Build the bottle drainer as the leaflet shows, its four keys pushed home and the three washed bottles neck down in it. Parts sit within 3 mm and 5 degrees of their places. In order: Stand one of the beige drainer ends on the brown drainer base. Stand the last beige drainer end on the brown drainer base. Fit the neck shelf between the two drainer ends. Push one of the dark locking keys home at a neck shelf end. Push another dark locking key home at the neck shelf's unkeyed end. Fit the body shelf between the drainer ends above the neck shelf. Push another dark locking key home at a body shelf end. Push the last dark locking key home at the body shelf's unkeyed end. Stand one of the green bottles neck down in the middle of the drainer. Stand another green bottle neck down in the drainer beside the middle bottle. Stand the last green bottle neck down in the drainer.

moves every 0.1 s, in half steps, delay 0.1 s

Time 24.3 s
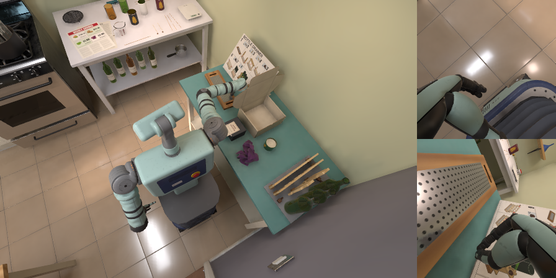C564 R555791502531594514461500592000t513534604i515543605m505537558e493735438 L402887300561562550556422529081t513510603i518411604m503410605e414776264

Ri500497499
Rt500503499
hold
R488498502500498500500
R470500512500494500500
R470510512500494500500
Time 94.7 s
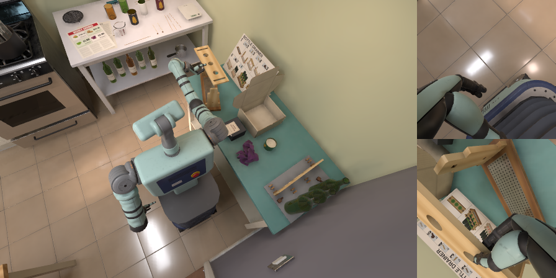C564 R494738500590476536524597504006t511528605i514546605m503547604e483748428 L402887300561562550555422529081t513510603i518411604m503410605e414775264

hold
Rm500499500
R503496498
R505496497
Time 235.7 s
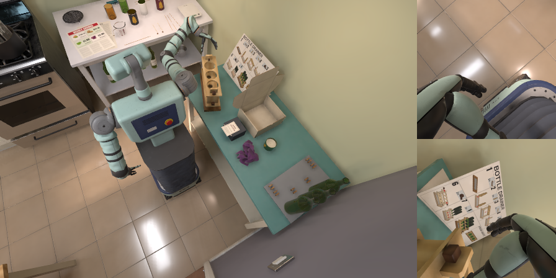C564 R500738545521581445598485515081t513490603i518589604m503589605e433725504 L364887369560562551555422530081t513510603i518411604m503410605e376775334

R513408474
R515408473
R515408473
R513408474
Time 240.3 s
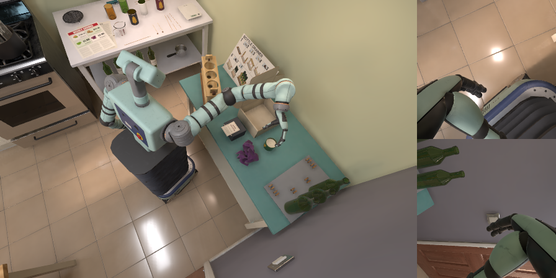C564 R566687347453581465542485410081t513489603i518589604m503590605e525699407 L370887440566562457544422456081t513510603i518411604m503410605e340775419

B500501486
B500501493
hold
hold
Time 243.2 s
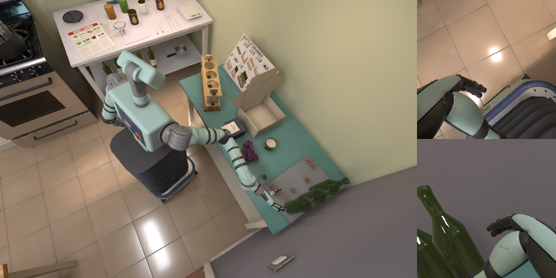C564 R604765295598520509511495401081t513489603i518589604m503590605e520760374 L372887441564562455543422454081t513510603i518411604m503410605e341775421

R548550496511500471500e451568413
R530536500508500482500e455550420
R513522502505500493500e472528449
R502510503e489510481
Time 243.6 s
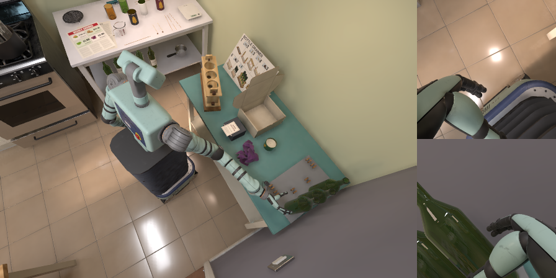C564 R614774293600500509509500400081t513489603i518589604m503590605e511771358 L372887441564562455543422454081t513510603i518411604m503410605e341775421

Re498504497
hold
hold
hold
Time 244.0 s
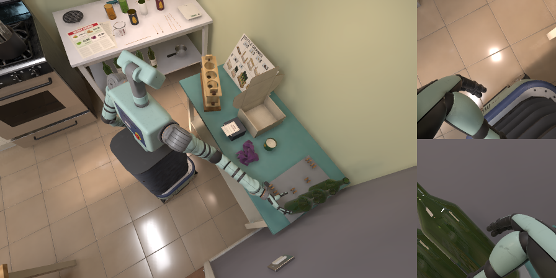C564 R614775294600500509509500400081t513489603i518589604m503590605e511771358 L372887441564562455543422454081t513510603i518411604m503410605e341775421

hold
hold
R498494501
hold
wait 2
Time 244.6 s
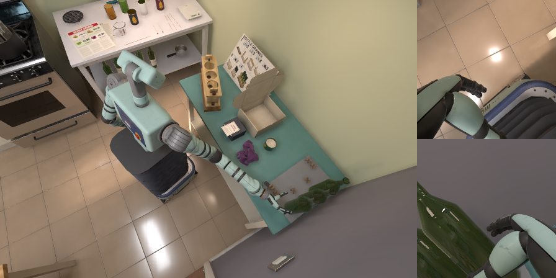C564 R614775294600500509509500400081t513489603i518589604m503590605e511771358 L372887441564562455543422454081t513510603i518411604m503410605e341775421

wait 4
R498496497
R494494481499502498500
R494494469499504498500
R520492478499504498500
R547492494
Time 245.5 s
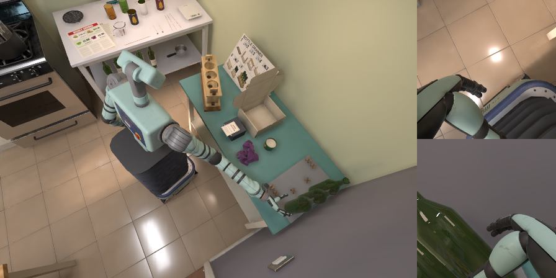C564 R614774289600499507507500400081t513489603i518589604m503590605e511772351 L372887441564562455543422454081t513510603i518411604m503410605e341775421

R548498503501500502500
R536502503
R530498504
R524496502
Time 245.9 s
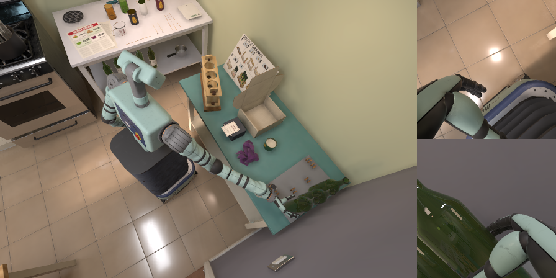C564 R624775290600500507507500400081t513489603i518589604m503590605e513767337 L372887441564562455543422454081t513510603i518411604m503410605e341775421

R523496503
R520496503
R512496500
hold
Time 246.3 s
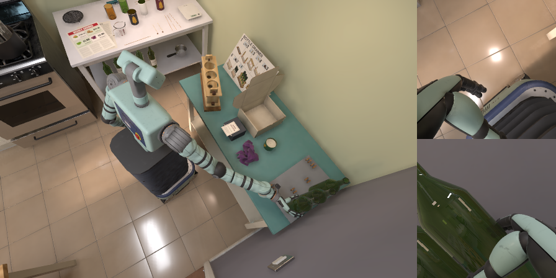C564 R629775290600500507507500400081t513489603i518590604m503590605e516762333 L372887441564562455543422454081t513510603i518411604m503410605e341775421

R498494501i500499501
Rt500508501i500494502m500497500
Rt500510501m500495500
Rt500504501i500496501m500494500
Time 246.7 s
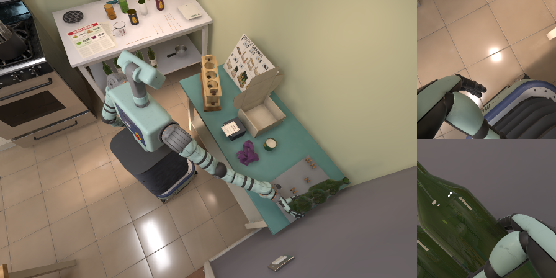C564 R629775290600500507507500400081t513492604i518588604m503588605e516762333 L372887441564562455543422454081t513510603i518411604m503410605e341775421

Rm500494500
Rm500494500
Rm500495500
R498496501m500495500
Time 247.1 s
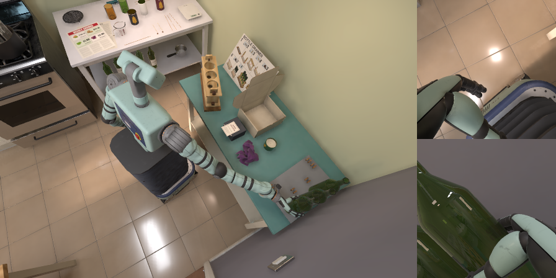C564 R629775290600500507507500400079t513493604i518587604m503581605e516763333 L372887441564562455543422454081t513510603i518411604m503410605e341775421

Rm500495500
Rm500495500
Rt500511502i500492502m500498500
Rt501526502i500483503m500494500
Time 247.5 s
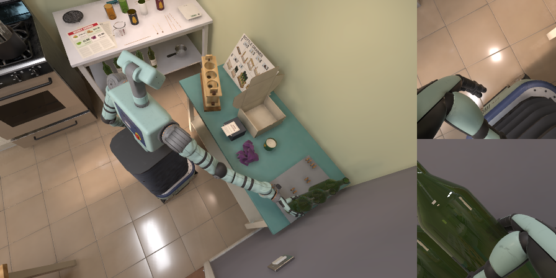C564 R629775290600500507507500400076t513493604i518586605m503578605e516762333 L372887441564562455543422454081t513510603i518411604m503410605e341775421

Rt501540499i499474502m500489499
R499494503t501541497i499473501m500486498
R499484503m500486498
R498472501t501536497i500477501m500485498
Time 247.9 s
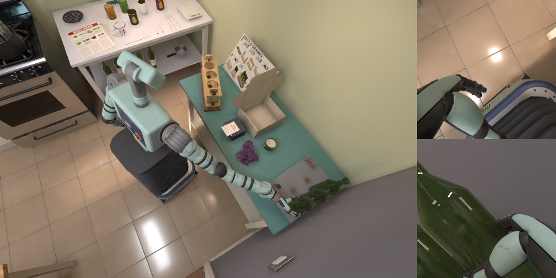C564 R629774290600500507507500400066t512500605i517580605m503577605e516762333 L372887441564562455543422454081t513510603i518411604m503410605e341775421

R498462501t503535497
R497456499
R496454500
R496464500t506535497
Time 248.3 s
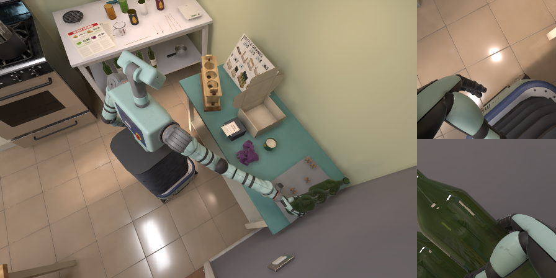C564 R629767290600500507507500400065t510501604i518580606m503577605e518763340 L372887441564562455543422454081t513510603i518411604m503410605e341775421

R495482503
hold
hold
hold
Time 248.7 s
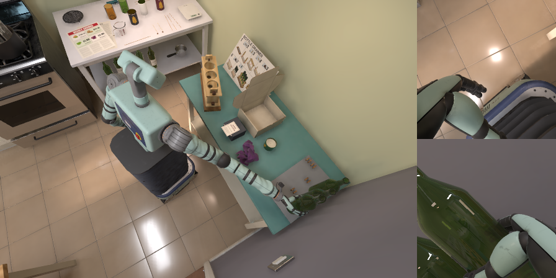C564 R629765290600500507507500400065t511501604i518580606m503577605e522761348 L372887441564562455543422454081t513510603i518411604m503410605e341775421

hold
hold
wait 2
R496492500
Rt506535497i499478501
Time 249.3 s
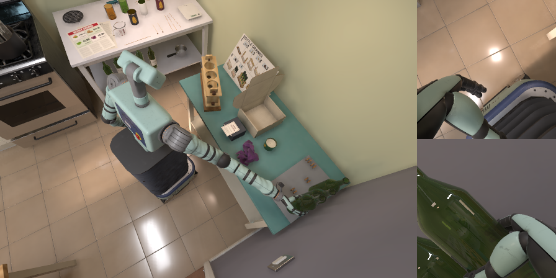C564 R629765290600500507507500400065t511501604i518580606m503577605e522761348 L372887441564562455543422454081t513510603i518411604m503410605e341775421

hold
hold
R487478521493500499500
R473462542483498498500
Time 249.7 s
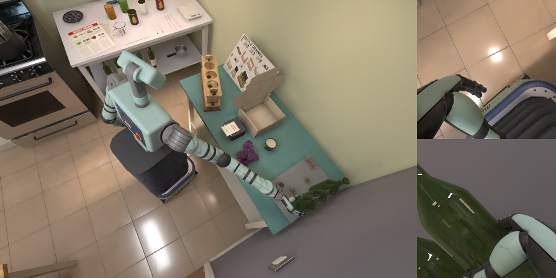C564 R628763292600500507507498400065t513501605i517580605m503577605e523760353 L372887441564562455543422454081t513510603i518411604m503410605e341775421

R460450564474498499500
R453438577469498497500
R453434577463496495500e457530558
R456436573460496495500e451538535
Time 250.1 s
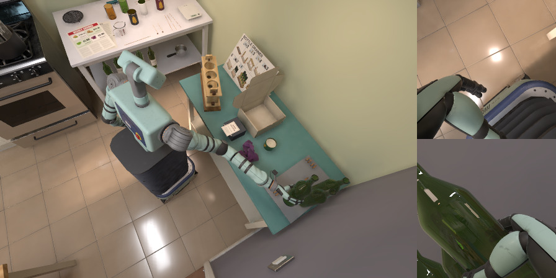C564 R619752307600501509509474404065t513501605i517580605m503576605e517764370 L372887442564562455543422454081t513510603i518411604m503410605e341775421

R457438567462496494500t503535497e448540518
R460440564462496494500e448540506
R463442562460498495500e450538493
R463444562460496495500e453536485
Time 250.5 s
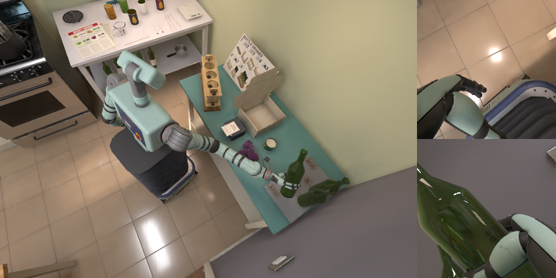C564 R611741321599501511510447416065t513501604i517580605m503576605e506772374 L372887441564562455543422454081t513510603i518411604m503410605e341775421

R464444559462496494500e458532478
R464446555461496492500e463528475
R466448554459496493500
R468448553460496495500
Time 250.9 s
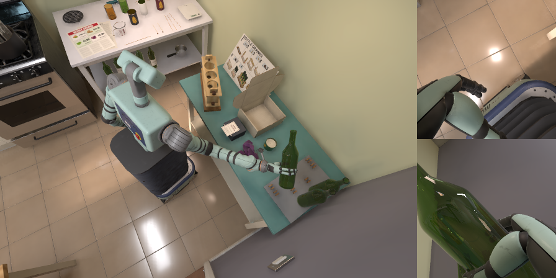C564 R603730334599501512509424435065t513500604i517580605m503576605e498777371 L372887441564562455543422454081t513510603i518411604m503410605e341775421

R468450553460496495500t502535497
R467450551462496494500
R468452550462496494500
R468452550460496495500
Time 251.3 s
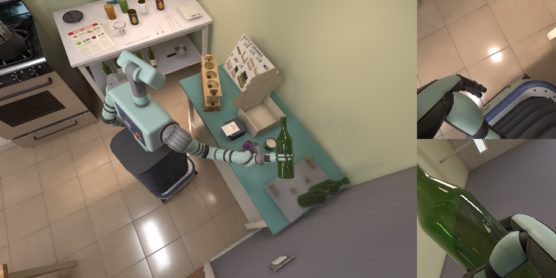C564 R597721345599501514507409460065t512500604i517580606m503576605e494780366 L372887441564562455543422454081t513510603i518411604m503410605e341775421

R468452550460498495500
R470454549462498494500
R470454549462496494500
R469454547460496495500e505500476
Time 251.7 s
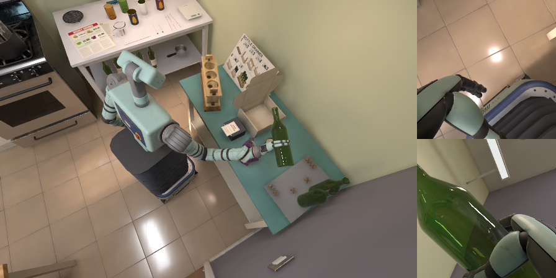C564 R591712356599502515503401489065t512500604i517580606m503576605e494781363 L372887441564562455543422454081t513510603i518411604m503410605e341775421

R469454547460496495500e510498481
R468456550459496493500e513496482
R470458549461496492500
R469456547462498494500
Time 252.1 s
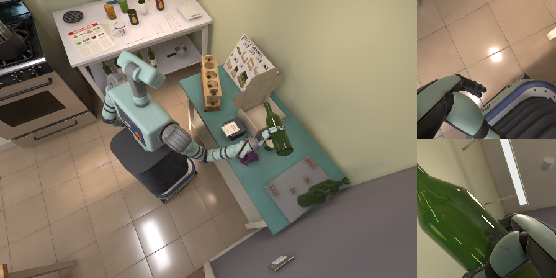C564 R585703367599502517498402519065t513500604i517580606m503576605e496780359 L372887441564562455543422454081t513510603i518411604m503410605e341775421

R467456548460498495500
R468458550460496495500
R468458550462496494500
R468458550462496494500e542476481
